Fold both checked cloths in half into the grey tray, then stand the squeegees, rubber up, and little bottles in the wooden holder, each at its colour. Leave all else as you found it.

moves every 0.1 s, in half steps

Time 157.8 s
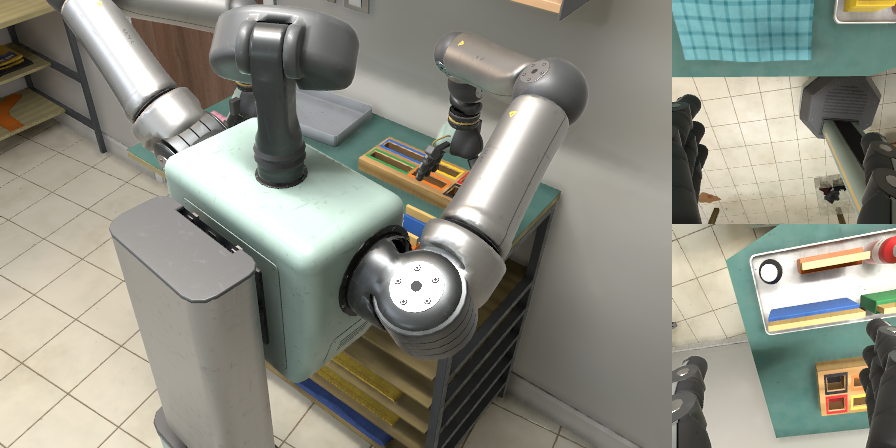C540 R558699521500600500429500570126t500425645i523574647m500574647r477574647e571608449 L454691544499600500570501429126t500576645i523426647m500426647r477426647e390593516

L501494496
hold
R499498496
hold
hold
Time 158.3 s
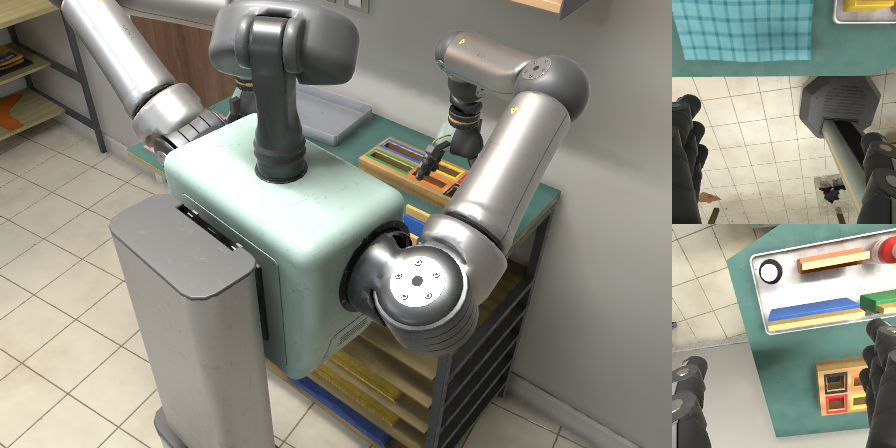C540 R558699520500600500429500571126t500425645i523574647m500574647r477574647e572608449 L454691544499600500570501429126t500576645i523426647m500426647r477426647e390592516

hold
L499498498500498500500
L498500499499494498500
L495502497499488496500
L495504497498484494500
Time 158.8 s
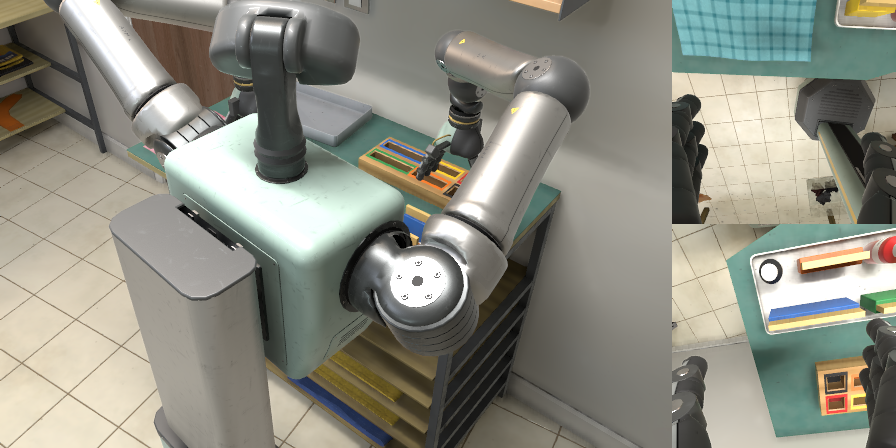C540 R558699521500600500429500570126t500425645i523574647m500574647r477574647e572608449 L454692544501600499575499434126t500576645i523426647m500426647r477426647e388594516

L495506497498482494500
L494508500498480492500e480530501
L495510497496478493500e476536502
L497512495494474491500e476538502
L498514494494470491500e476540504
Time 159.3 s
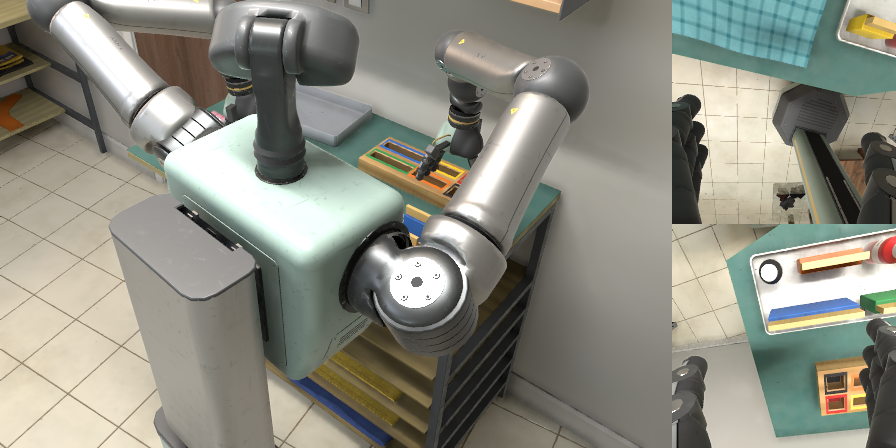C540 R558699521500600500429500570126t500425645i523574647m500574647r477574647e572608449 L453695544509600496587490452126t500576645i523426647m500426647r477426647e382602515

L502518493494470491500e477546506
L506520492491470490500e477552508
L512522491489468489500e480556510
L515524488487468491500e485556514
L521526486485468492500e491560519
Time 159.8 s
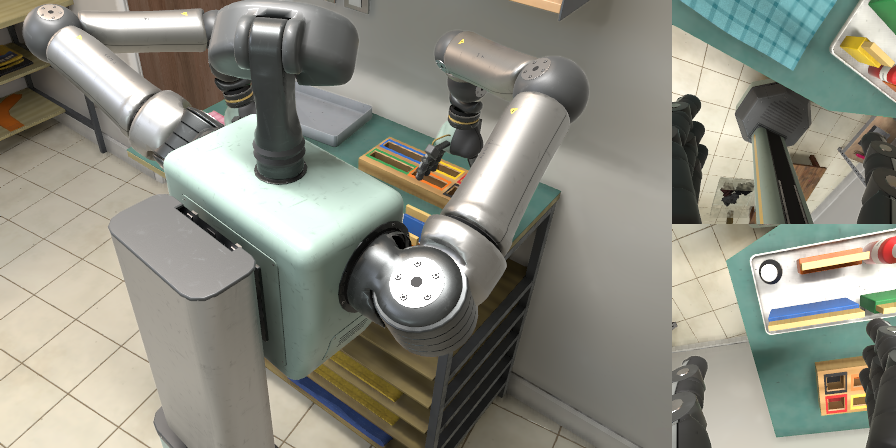C540 R558699520500600500429500570126t500425645i523574647m500574647r477574647e572608449 L455701542519598491595479479126t500576645i523426647m500426647r477426647e376615517

L527524484483470492500e496562522
L533526483484472494500e501564527
L537524482484472496500e505558528
L540522479482474496500e512556530
L544520478483476498500e520554534
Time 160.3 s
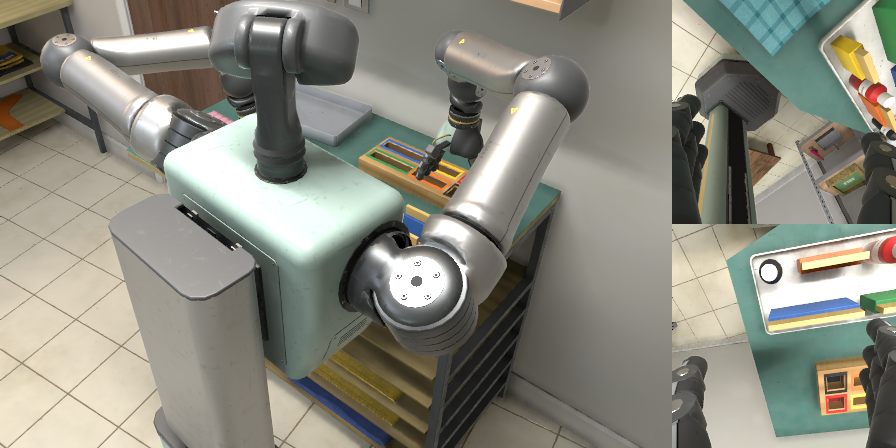C540 R558699521500600500429500570126t500425645i523574647m500574647r477574647e572608449 L466709537529594481596473512126t500576645i523426647m500426647r477426647e376631524

L546518479485478500500e528550536
L546516479486480504500e533540539
L544514480487482506500e538530542
L542512478488482507500
L543508482490482509500
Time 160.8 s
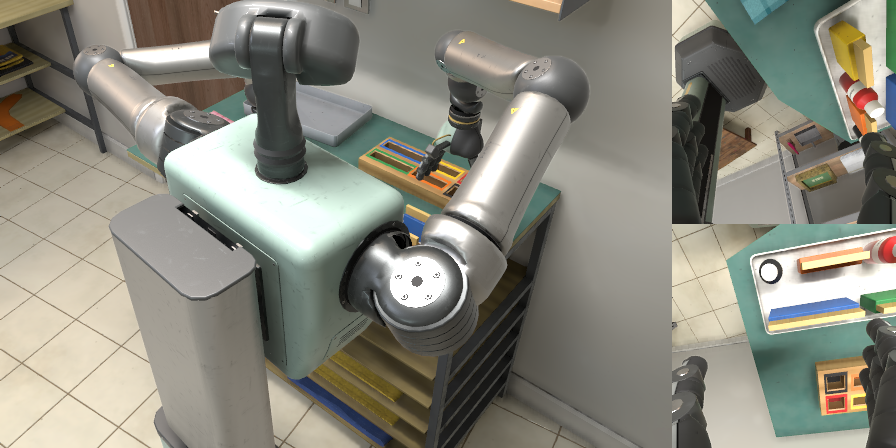C540 R558699521500600500429500571126t500425645i523574647m500574647r477574647e572608449 L478713532529592475592481533126t500576645i523426647m500426647r477426647e385641533

Re497502503 L538506486493484512500e548510539
L532504489497486513500e547494535
L531500492500484515500e551488536
L528500495501482518500e557482536
L521498501503484518500e550478532
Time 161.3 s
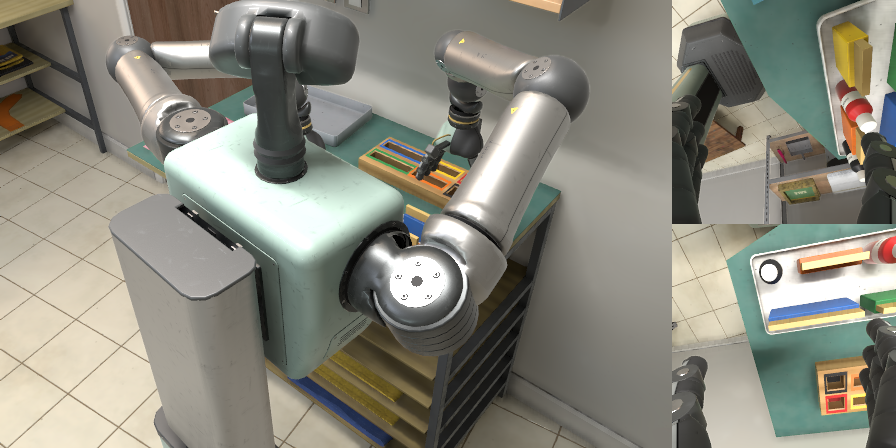C540 R558699521500600500429500570126t500425645i523574647m500574647r477574647e572607449 L486715530520595477588493547126t500576645i523426647m500426647r477426647e398641543

L516496504506484515500e544476524
L510494508508484514500e540470518
L505494509508486514500e540470516
L502490514510486514500e535468513
L500490515512486513500e530464511
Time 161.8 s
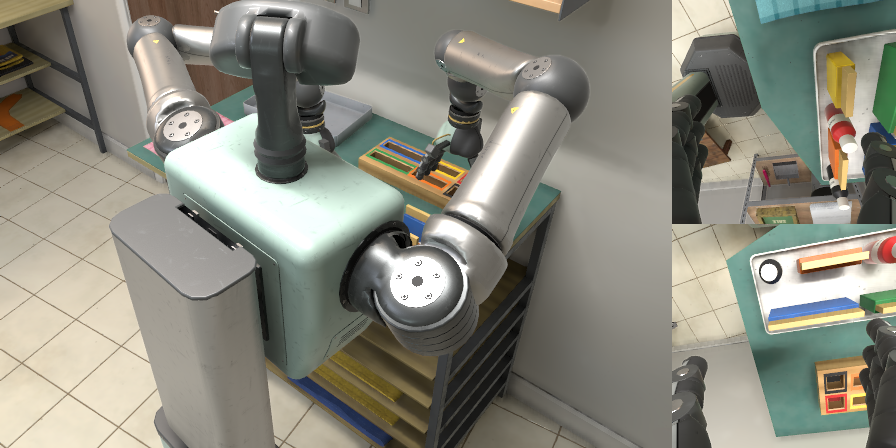C540 R558699521500600500429500570126t500425645i523574647m500574647r477574647e571607449 L488714534510599487581500559126t500576645i523426647m500426647r477426647e409633547

L498490515511486511500e529468507
L496490516511486510500e524470504
L494490516511488510500e519470503
L493490514508490508500e519474501
L495490514508490506500e519482501
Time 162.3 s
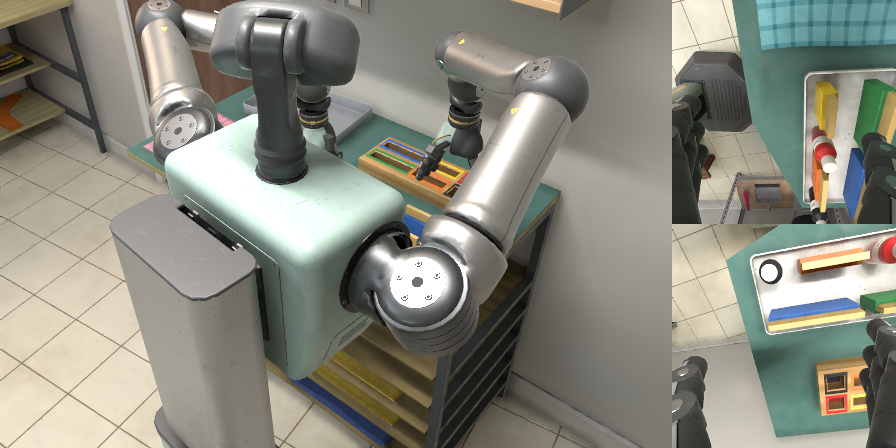C540 R558699520500600500429500570126t500425645i523574647m500574647r477574647e571608449 L487711539502600496573501568126t500576645i523426647m500426647r477426647e414625548

L496490509507492504500e513484501
L497494505505494503500e510484499
L499496502
L500496500502500501500
hold
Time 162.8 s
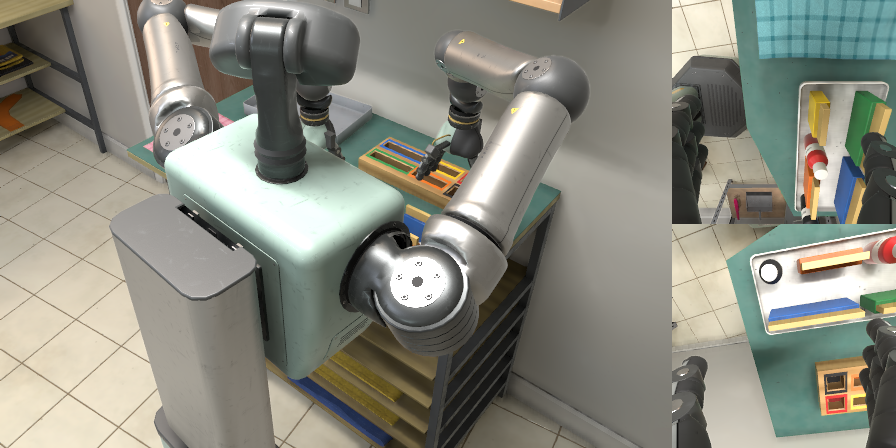C540 R558699521500600500429500570126t500425645i523574647m500574647r477574647e571608449 L486710541500600500571500571126t500576645i523426647m500426647r477426647e416622548

hold
L499498496
hold
hold
L498496494
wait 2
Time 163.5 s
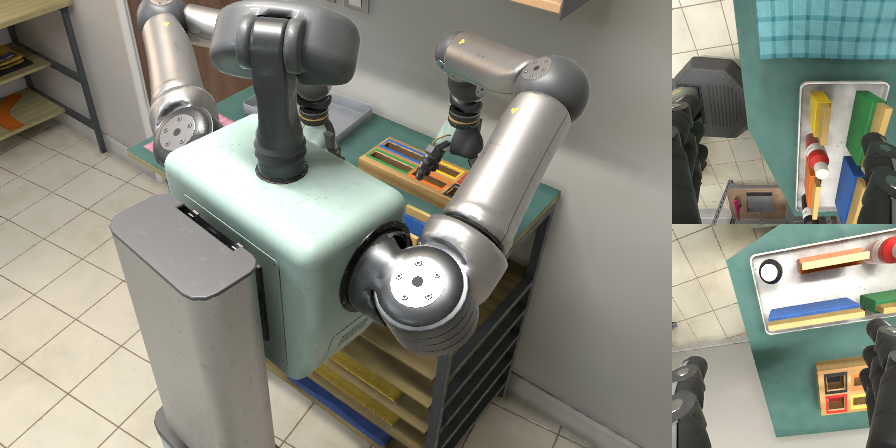C540 R558699520500600500429500570126t500425645i523574647m500574647r477574647e572608449 L486710541500600500571500571126t500576645i523426647m500426647r477426647e416621548

L501498496
hold
R500498494t500501500i500499500m500499500r500499500 L503498495t500498500i500502500m500502500r500502500
R504500484500494500500t500505500i500495500m500495500r500495500 L511498487t500495500i500505500m500505500r500505500
R511502472500486500500t500508500i500492500m500492500r500492500 L520498476t500492500i500508500m500508500r500508500e530476502
R519504456500478500500t500510500i500490500m500490500r500490500 L534498464t500490500i500510500m500510500r500510500e547468504
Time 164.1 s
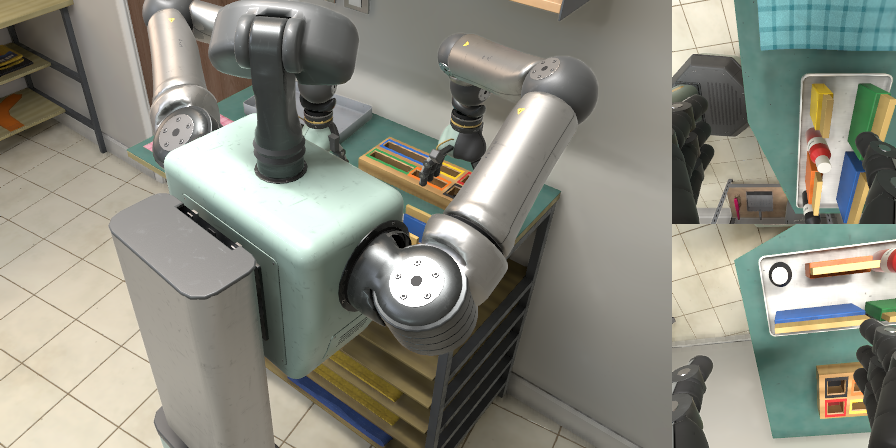C540 R559700517500600499424500565119t500431645i523567647m500567647r477567647e574607447 L489710538500600500571500571119t500570645i523433647m500433647r477433647e419619548

R524504442502472499500t500510500i500490500m500490500r500490500 L545496453t500490500i500511500m500511500r500511500e560474507
R528506435502468499500t500508500i500489500m500489500r500489500 L553498444t500491500i500511500m500511500r500511500e570480508
R529508430500466500500t500507499i500489499m500489499r500489499 L557498443t500493500i500511500m500511500r500511500e578482506
R527508431498464501500t500506499i500489499m500489499r500489499 L557498443t500494500i500511500m500511500r500511500e581482501
R527506431498464501500t500506500i500496500m500496500r500496500 L555500442t500494500i500504500m500504500r500504500
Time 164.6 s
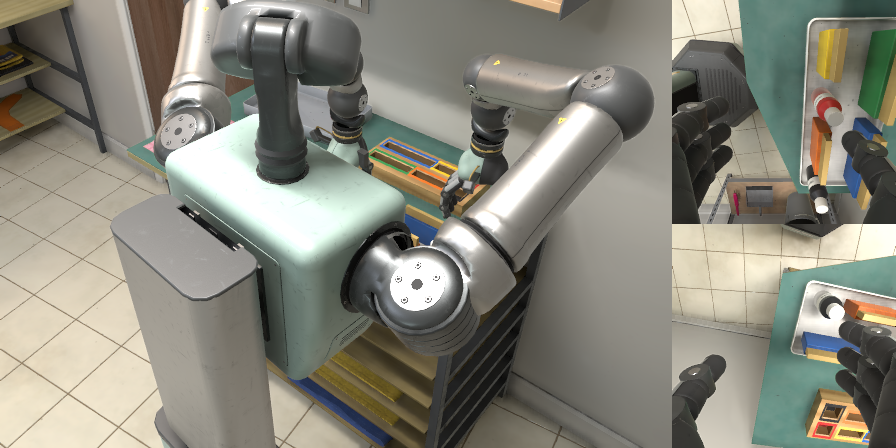C540 R566702499500600500407500538092t500442645i523551646m500551646r477551646e585603433 L504710523500600500571500571091t500558646i523449647m500449647r477449647e438612549

R527506431500464500500t500507499i500496500m500496500r500496500 L557498441500500500500t500493500i500504500m500504500r500504500
R528508428500464500500t500508499i500497500m500497500r500497500 L559498441t500492499i500503500m500503500r500503500
R530508428500466500500t500501500i500496500m500496500r500496500 L559498441t500499500i500502500m500502500r500502500
R529508430500466500500t500511501i500490500m500490500r500490500e525490446 L557498443t500489500i500508500m500508500r500508500e580490483
R529508430500464500500t500501500i500499500m500499500r500499500e520490445 L555498444t500500499i500501500m500501500r500501500e579490477
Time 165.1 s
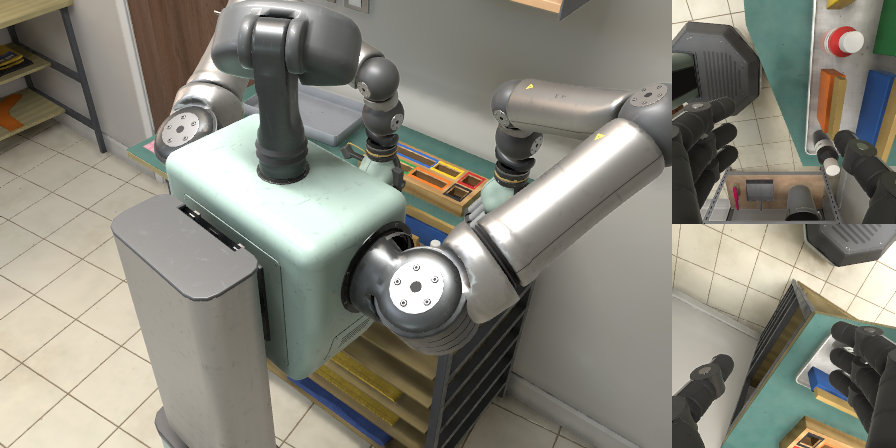C540 R574704480500600500400500505077t500450645i523544646m500544646r477544646e594601416 L520710507500600500571500571078t500550646i523454647m500454647r477454647e461609545

R527506431498464501500t500503500 L555498444t500497500e576496475
R526506429498464501500 L555498442e577500471
R527508431499464498500 L557498443t500499500e574500468
R527508431499464498500 L557498443e573502464
R527508431500466500500e529526432 L555498444e569502463
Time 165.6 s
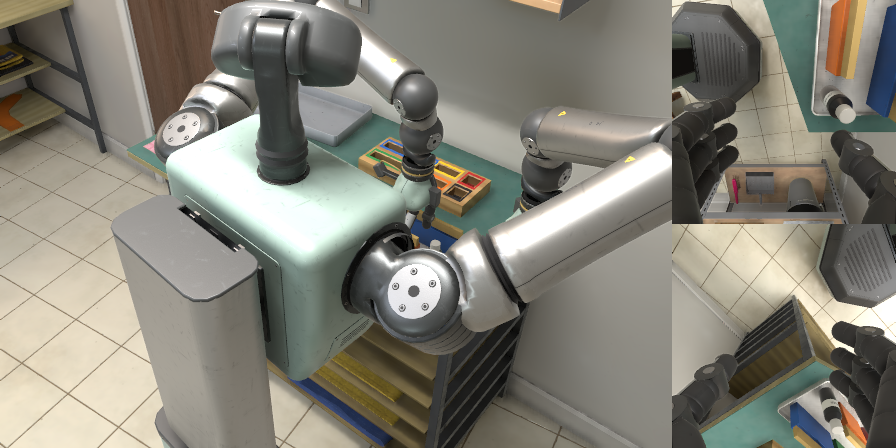C540 R582707461500600500405500470078t500451645i523547646m500547646r477547646e599600399 L536710492500600500571500571078t500549645i523453647m500453647r477453647e482608536

R527506431500466500500e528532428 L553500444e566504460
R527508431498464501500e519524431 L555500444
R525508431498464501500e517530431 L553498444
R524506434499466498500e514534430 L551498445
R523506438499468498500 L549498450
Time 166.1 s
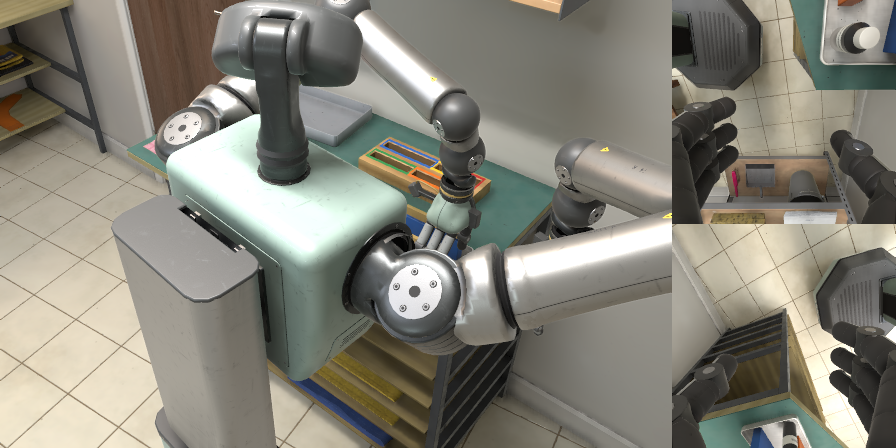C540 R589709444500600501418500443078t500451645i523547646m500547646r477547646e605608377 L550710478500600500571500571078t500549645i523453647m500453647r477453647e499609523

R519506447500472500500 L542498458
R512504461498478501500 L529498469
R508500475498486499500 L517498479
R501498489499494498500 L506498492
R497498497
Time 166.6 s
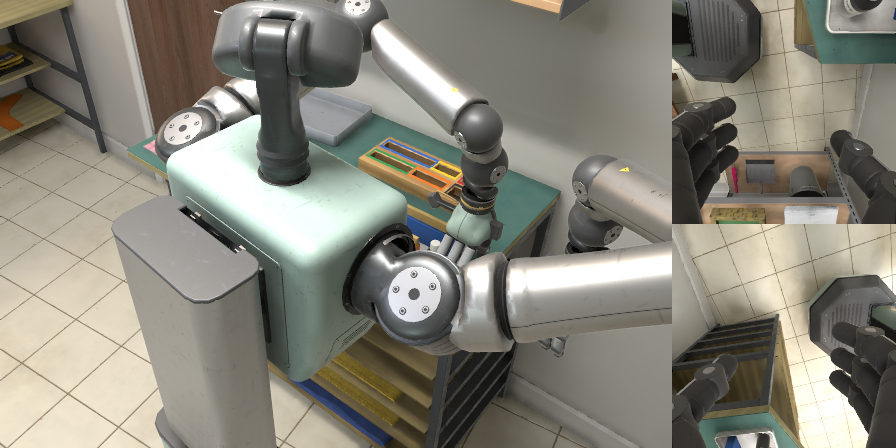C540 R592710434500600501429500429078t500451645i523547646m500547646r477547646e605612366 L558710470500600500571500571078t500549645i523453647m500453647r477453647e506610516

hold
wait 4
R496496499 L497500503
hold
R496498501
hold
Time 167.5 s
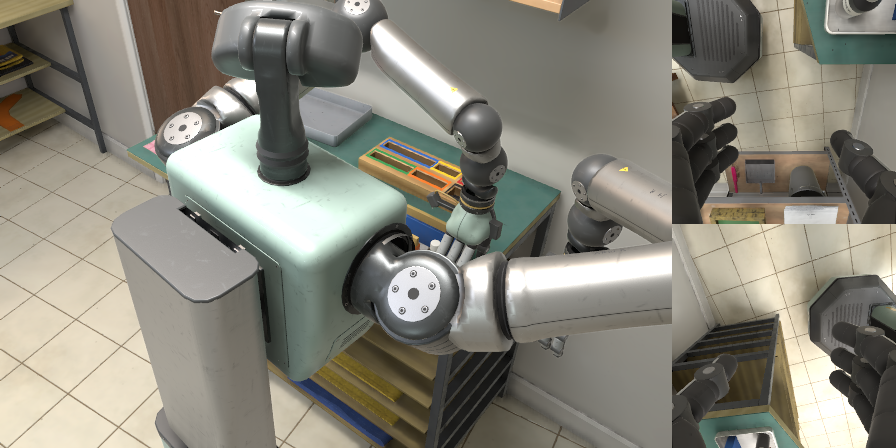C540 R592710434500600500429500430078t500451645i523547646m500547646r477547646e605612366 L558710470500600500571500571078t500549645i523453647m500453647r477453647e506610516

hold
B500502500
B501506500
B502512501
B503520501
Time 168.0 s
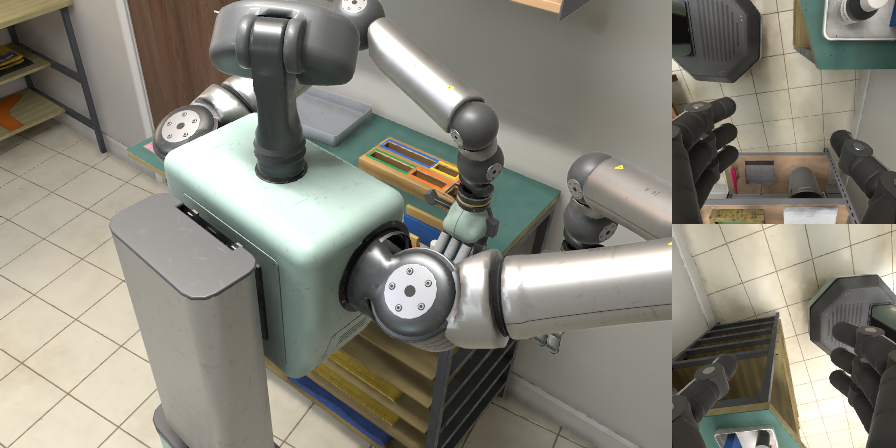C540 R590710437500600501429500430078t500451645i523547646m500547646r477547646e603612369 L556710473500600500571500571078t500549645i523453647m500453647r477453647e505610518

B503527502
B504532502
B505538502
L498498499 B506544502
B507549503
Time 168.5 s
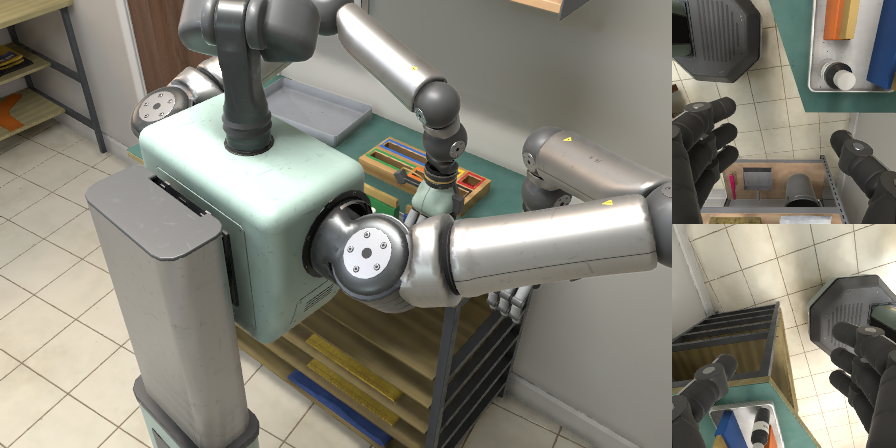C540 R577710454500600501430500429078t500451645i523547646m500547646r477547646e592612385 L542710490500600500570500571078t500549645i523453647m500453647r477453647e492610534

B507554503
B508557503
B508561504
B509565504
B509568504
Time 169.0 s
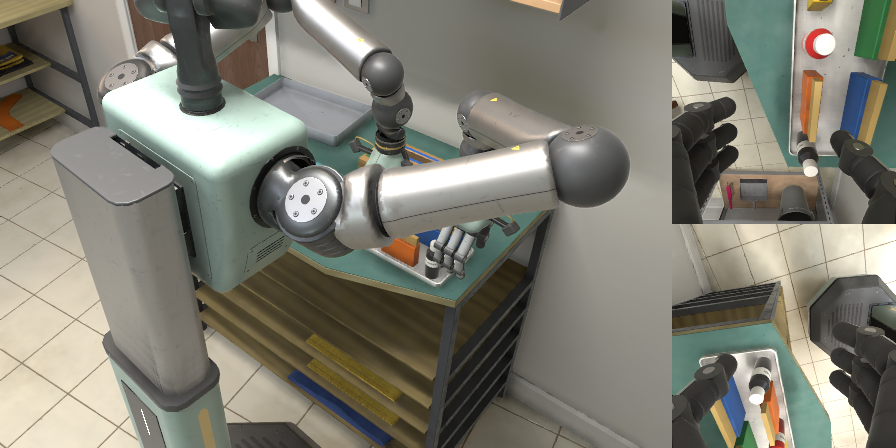C540 R559710480500600501431500428078t500451645i523547646m500547646r477547646e572612413 L523710515500600500569500572078t500549645i523453647m500453647r477453647e470610560

B509568504
B509570504
B509571504
B509571504
B509571504
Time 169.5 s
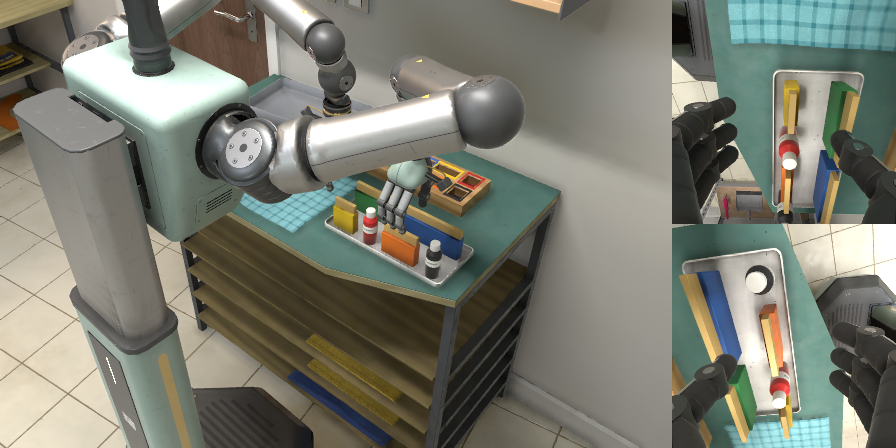C540 R534710512500600500432500427078t500451645i523547646m500547646r477547646e549612445 L498710547500600500568500573078t500549645i523453647m500453647r477453647e444610591

B510570504
B509568504
B509565504
B508561503
B508557503
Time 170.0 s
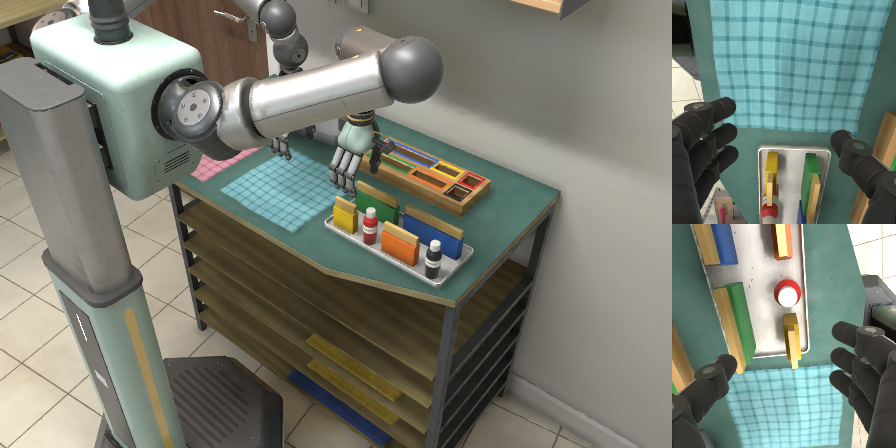C540 R507710545500600500433500426078t500451645i523547646m500547646r477547646e525612475 L471710579500600500567500574078t500549645i523453647m500453647r477453647e419610620

B507553503
B506548503
B506544502
B505538502
B504532502
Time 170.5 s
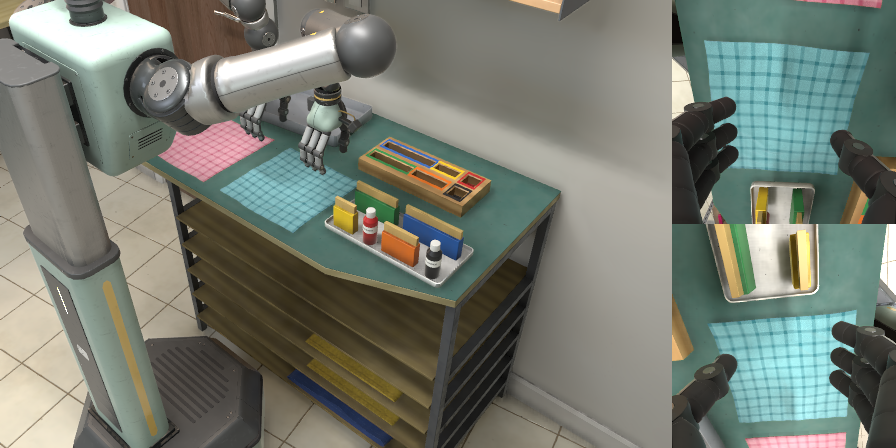C540 R491710565500600500433500425078t500451645i523547646m500547646r477547646e509612496 L454710599500600500566500575078t500549645i523453647m500453647r477453647e402610640

B503526502
B503520501
B502512500
B501506500
hold
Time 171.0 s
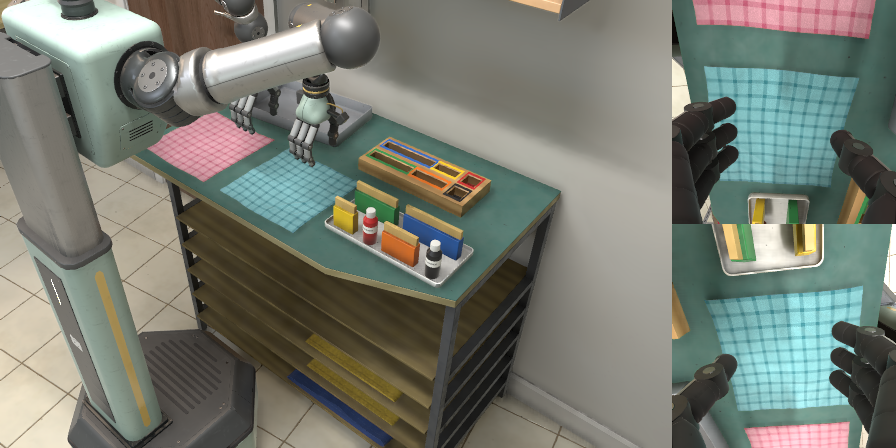C540 R486710571500600500434500425078t500451645i523547646m500547646r477547646e503612504 L449710605500600500566500575078t500549645i523453647m500453647r477453647e395610647

hold
hold
hold
hold
R492514500 L495514497
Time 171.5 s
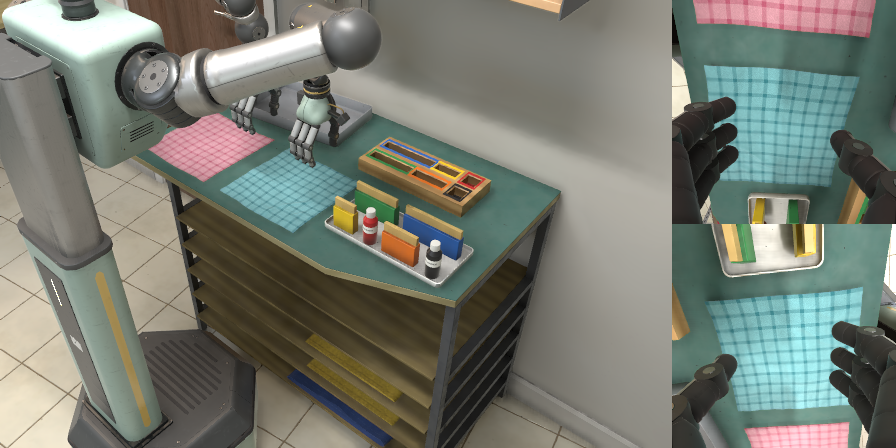C540 R486710571500600501434501425078t500451645i523547646m500547646r477547646e503612504 L449710605500600500566500575078t500549645i523453647m500453647r477453647e395610647

R491534496 L494534491
R488556493498500501500 L493556488498500501500
R482572494e517544524 L492572486
R482576496498500501500e517558526 L492578486498502501500
R484572496498500501500e516562521 L493576488
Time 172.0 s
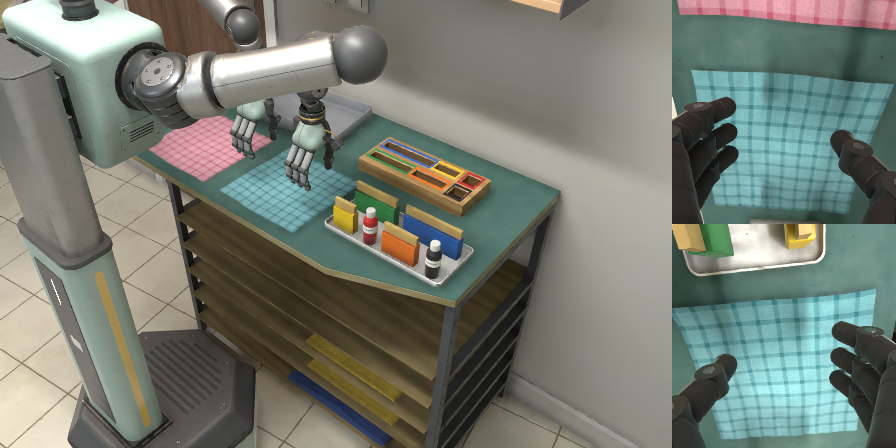C540 R482728570499600499434498425078t500451645i523547646m500547646r477547646e506622509 L448728601499600499567502575078t500549645i523453647m500453647r477453647e399621647

R488566495e511552518 L494568491500500500500
R491562496e509548512 L495560495
R496550499e506546509 L496548499
R498540499e503536510 L498540499
R498528499e502524506 L498530499
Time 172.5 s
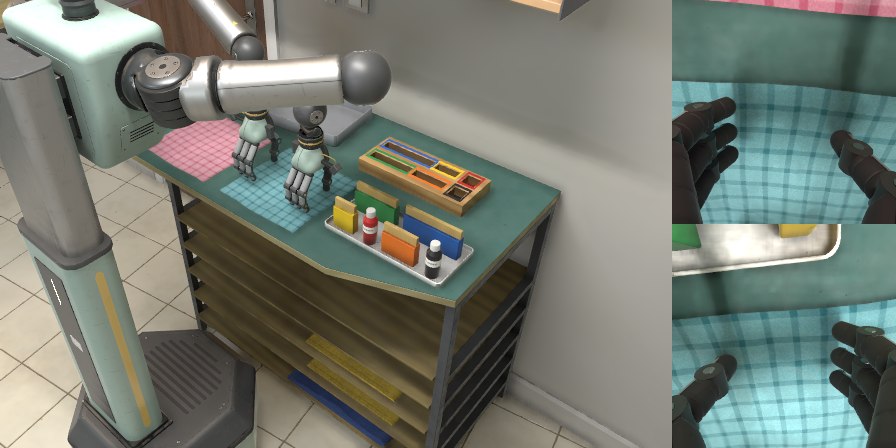C540 R481743569499600498434498425078t500451645i523547646m500547646r477547646e509634513 L447743600499600499566502575078t500549645i523453647m500453647r477453647e403631646

R498518501e501516504 L496520501
R498516499e501508504 L498516501
R498514499 L498514499
L498508501
hold
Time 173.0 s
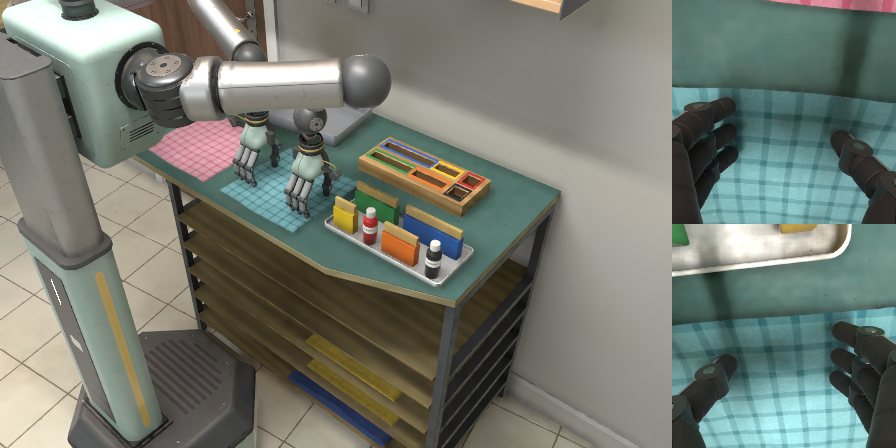C540 R481747569499600499433499425078t500451645i523547646m500547646r477547646e509636513 L447747600499600499566501575078t500549645i523453647m500453647r477453647e404634645

hold
R496500499
hold
Rt500501500
L496500499
L496502499
hold
R498502501 L498502501
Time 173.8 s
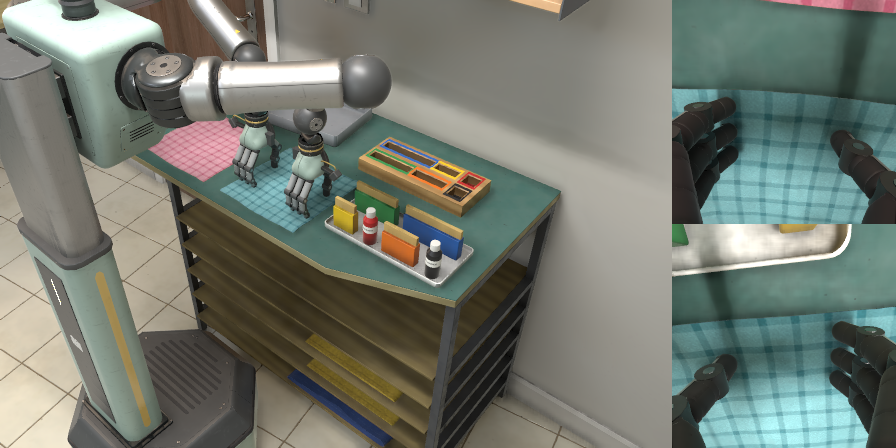C540 R481747569499600499433499425078t500451645i523547646m500547646r477547646e509637513 L447747600499600499566501575078t500549645i523453647m500453647r477453647e404634645

hold
Ri500500501r500500501
hold
hold
R496500499 L498500499
hold
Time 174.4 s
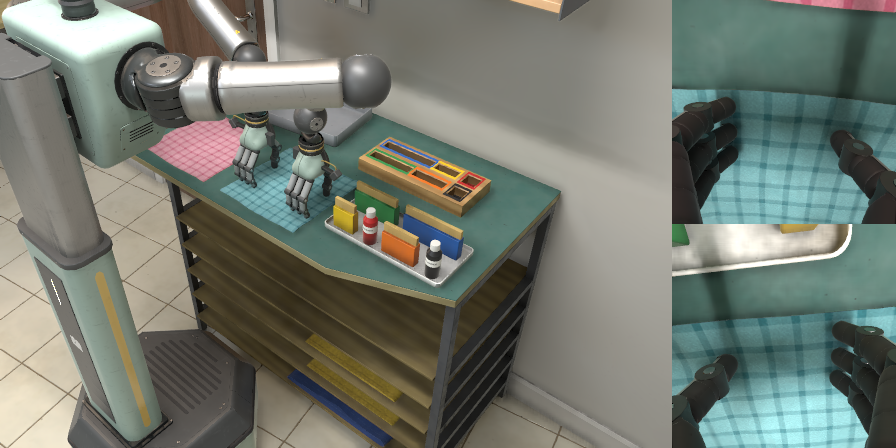C540 R481747570499600499433498425078t500451645i523547647m500547646r477547647e509636514 L447748600499600499566501575078t500549645i523453647m500453647r477453647e404635645

hold
hold
R496500499498500501500t500503500i500498500m500496501r500497500 L498502501t500497500i500503500m500503500r500503500
Rt500505500i500496499m500494500r500496499 Lt500495500i500505500m500505500r500505500
L498500501
R496502499i500496500m500495500r500495500 Lm500505500r500505500
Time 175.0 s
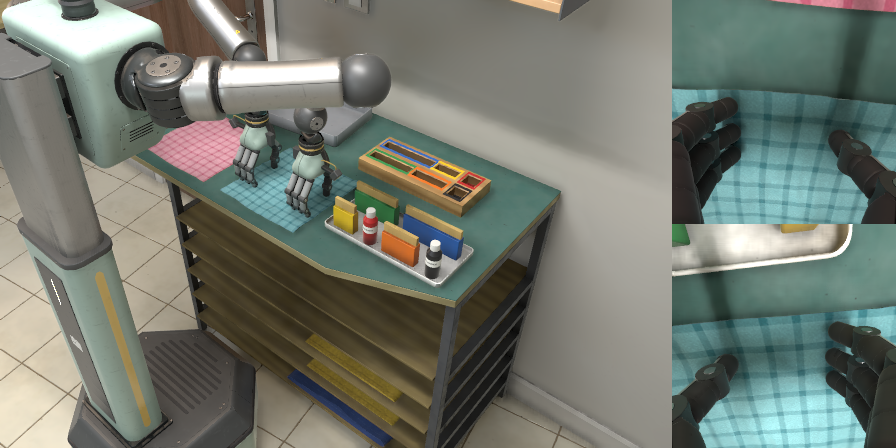C540 R481747570499600498433498426072t500452645i523544646m500542646r477543646e509636514 L447748600499600499566502575072t500547645i523455647m500457647r477456647e404635645

Ri500495500m500495500r500495500 Li500505500m500505500r500505500
Ri500495500m500495500r500495500 Lt500497500i500505500m500505500r500505500
Rt500505500i500495500m500495500r500495500 Lt500502500m500505500r500505500
Ri500495500m500495500r500495500 Li500505500m500505500r500505500
Ri500495500m500495500r500495500 Li500505500m500505500r500505500
R498500499t500506500i500495500m500495500r500495500 L498502501i500505500m500505500r500505500
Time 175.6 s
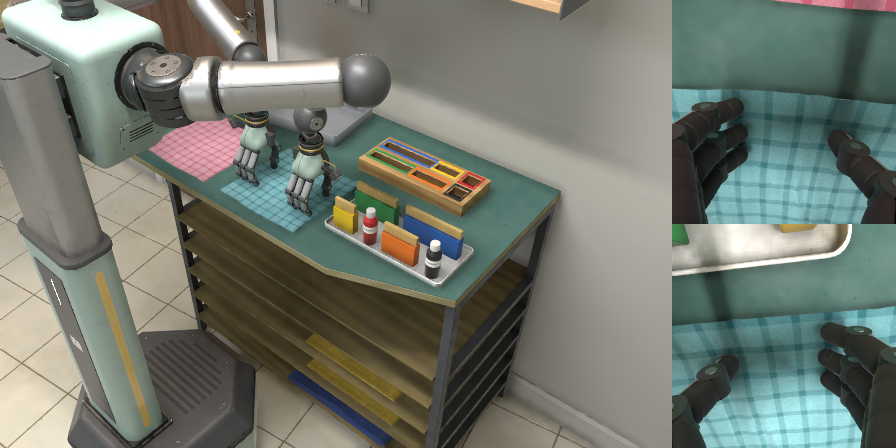C540 R481747570499600498433498425065t500453645i523537647m500536647r477538646e509637514 L447748600499600499567502575067t500546645i523460647m500462647r477462647e404635645

Ri500495500m500495500r500495500 Li500505500m500505500r500505500
Ri500495500m500495500r500495500 L499502502500500500500i500505500m500505500r500505500
Rt500505500i500495500m500495500r500495500 Li500505500m500505500r500505500
R496502499t500505500i500495500m500495500r500495500 L499500502i500505500m500505500r500505500
Rt500505500i500495500m500495500r500495500 Li500505500m500506500r500505500
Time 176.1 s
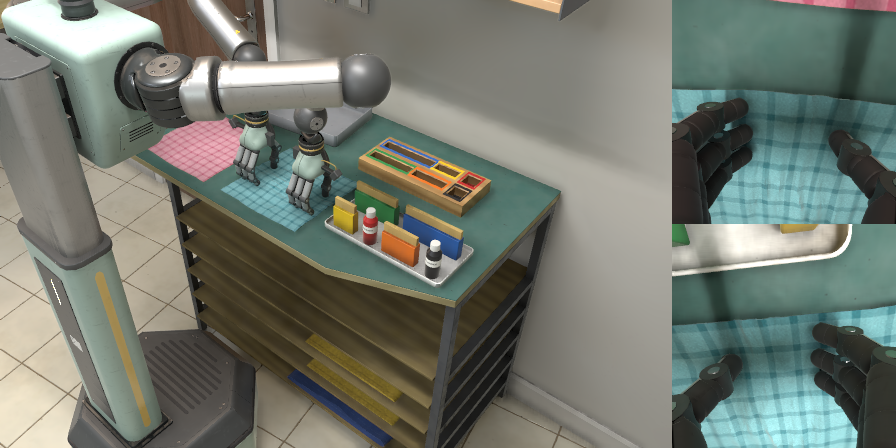C540 R481747570499600498433498425057t500456645i523531647m500530647r477533647e509636514 L447748600499600498567502575063t500547645i523463647m500467647r477466647e404635645

Rt500501500i500495500m500495500r500495500 Li500505500m500506500r500506500
R498500499i500495500m500495500r500495500 L499502502i500505500m500506500r500506500
Ri500495500m500494500r500495500 Li500505500m500506500r500506500
Ri500495500m500494500r500495500 Li500506500m500506500r500506500
Ri500495500m500494500r500495500 Li500506500m500507500r500506500
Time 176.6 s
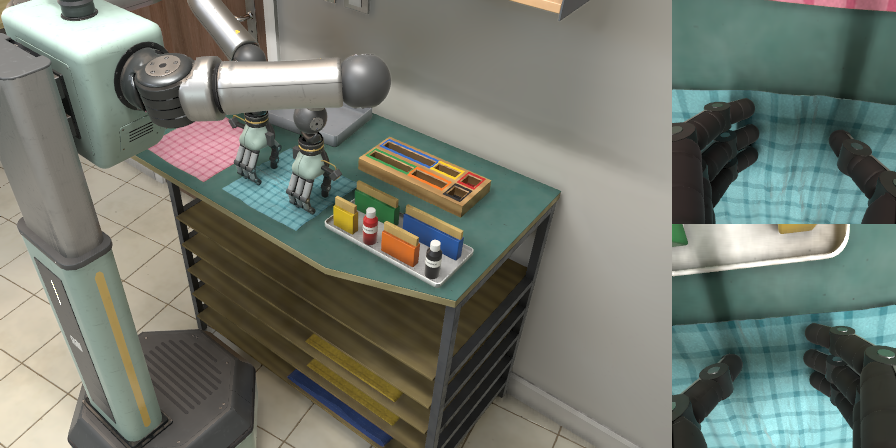C540 R481746569499600498433498425050t500456645i523525647m500523647r477528647e509636514 L447748600499600498567502574059t500548645i523468647m500472647r477471647e404635645

Ri500494500m500494500r500494500 Li500506500m500507499r500507499
Ri500494500m500494500 Li500506500m500507499r500507499
Ri500494500m500494500r500494500 Li500506500m500502499r500507499
Ri500494499m500494499r500494499 Li500506500r500506500
Ri500493499m500494499r500494499 L499502502i500502500r500505500
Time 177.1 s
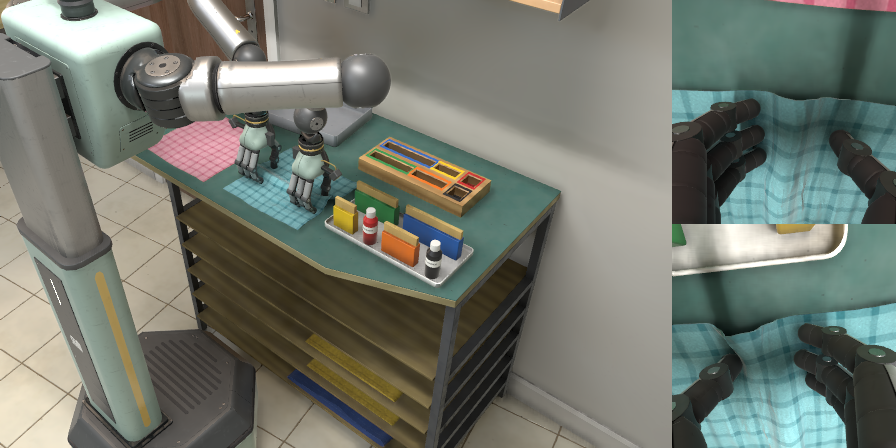C540 R481746569498600498433497425042t500456645i523520647m500515647r477524647e509636514 L447747600498600498567502575054t500548645i523472647m500476647r477479647e404635645

Ri500493499m500494499r500494499 L499500502i500502499r500505500
Rm500495500r500495500 Lr500506500
Ri500495500m500496500r500495500 Lr500505500
Ri500495500m500496500r500495500 L498500501r500505500
R498500501i500495500m500496500r500495500 Lr500506500
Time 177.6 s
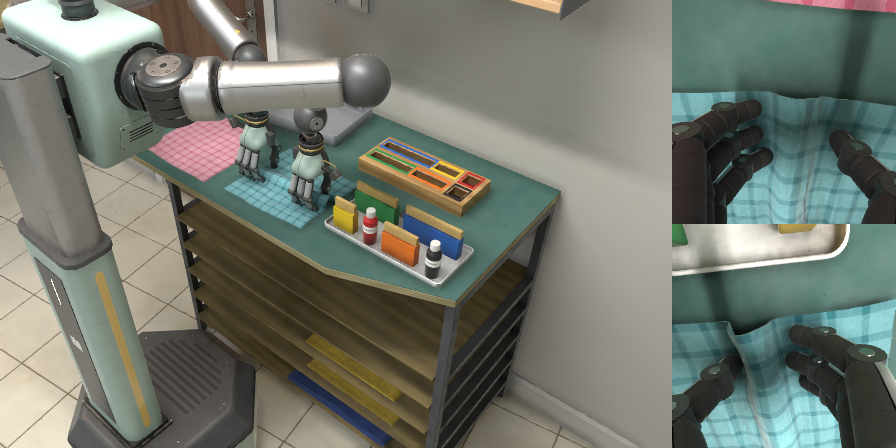C540 R481746569499600498434498425034t500456645i523512647m500508646r477519647e509636514 L447747600499600498567502575055t500548645i523473647m500475647r477484647e404635645

Ri500495500m500496500r500494500 Lr500506499
Ri500495500m500496500 Lr500504499
Ri500495500m500495500r500498499 Lt500493500i500503499m500504499r500504498
Ri500495500 Lt500499500i500501500m500501500r500502500
Ri500494500m500496500 Lt500496500i500504500m500504500r500505500
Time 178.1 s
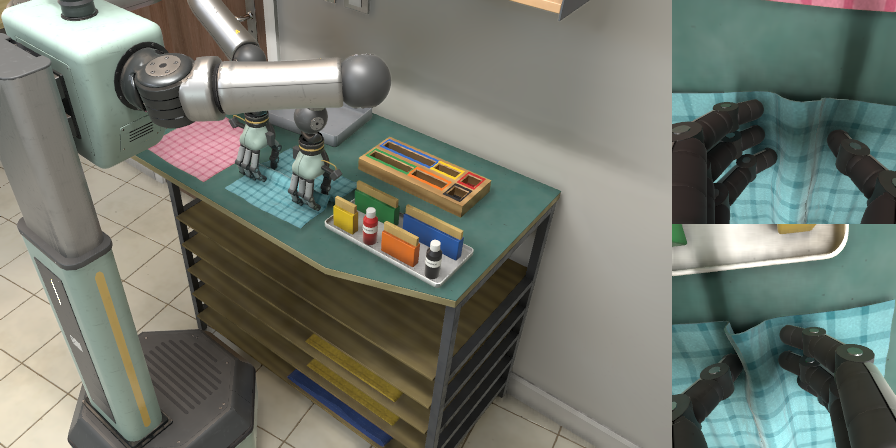C540 R481746569498600498434497425028t500457645i523506647m500503647r477517647e509636514 L447748600499600499567502575051t500546645i523475646m500477646r477488646e404635645

Ri500496500m500499500 Lt500495500i500504500m500504500
Rt500508500i500496498m500497499r500496499 Li500504500m500505500r500506500
R499500502t500515499i500493496m500494497r500493498 Lt500495500i500504500m500505500r500506499
Rt500520497i500490495m500492496r500490497 Lt500495500i500504500m500504500r500502499
Rt500518496i500491496m500492496r500491497 L499500502t500495500i500504500m500505500
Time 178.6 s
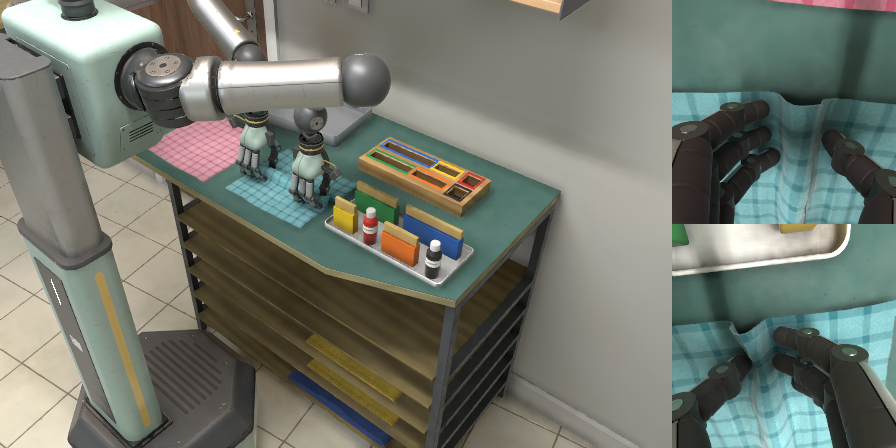C540 R481746570499600498433498425012t500467644i523499644m500497644r477511645e509636514 L447747600499600498567502574041t500541645i523480646m500482646r477491647e404635645

Rt500514497i500492498r500492498 Lt500495500i500504500m500505500
R498500499t500510498m500497499r500493499 Lt500495500i500504500m500505500
Rr500494500 Lt500495500i500504500m500505500
Rt500508498r500495500 Lt500495500i500504500m500505500
Rt500508498r500496500 L498500499t500495499i500504500m500505500
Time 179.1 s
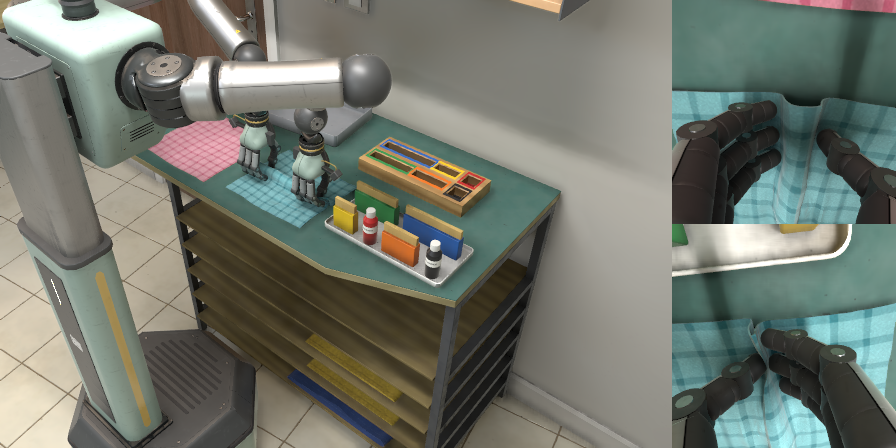C540 R481747570499600498433498425000t500477642i523492643m500495644r477501643e509637514 L447747600499600499567502575030t500537645i523486646m500489647r477492646e404634645

Rt500508498r500497500 Lt500495499i500504500m500505500
Lt500494500i500504500m500505500
Rt500508498r500498500 Li500504500m500505500
Lt500495500i500505500m500506500
Lt500495500i500505500m500506500
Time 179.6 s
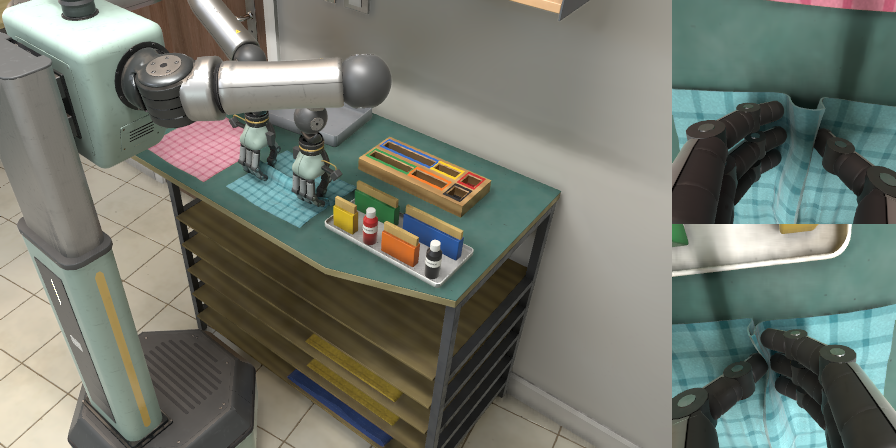C540 R481747569499600498433498425000t500478643i523492643m500496644r477498643e509637514 L447747600499600499567502575019t500532645i523491646m500495647r477492646e404635645

Rt500508497r500499499 Lt500494499i500505500
Lt500494500i500505500
R498502501 Lt500495500i500505500
Lt500495500i500505500
Lt500495500
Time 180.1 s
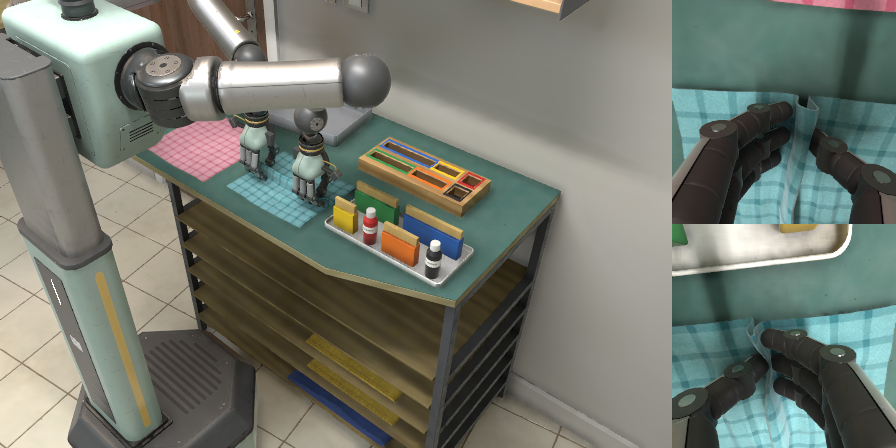C540 R481747570499600498433498425000t500479643i523492643m500496644r477496642e509637514 L447747600499600499567502575010t500526645i523498647m500498648r477492646e404635645

Lt500495500
Lt500495500
Lt500495500
Lt500494500
Lt500494500
